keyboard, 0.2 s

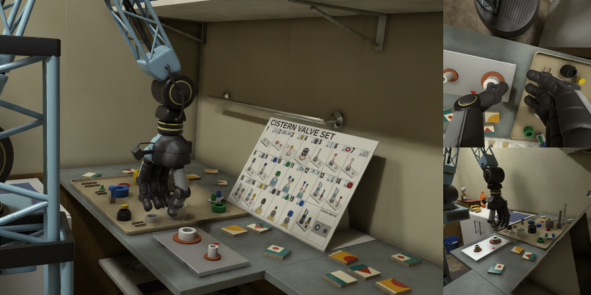R -114 361 1091, -3 100 4, -68 -5 73, 34, tips 0 -30 176, 30 27 178, 0 27 178, -30 27 178. Base. Camera 447, 1 19 98, 100 -6 0

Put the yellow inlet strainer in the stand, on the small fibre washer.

> a29 f1 w33 i1 q6 j1 x4 thumb 0 2 0 ring 0 -1 0
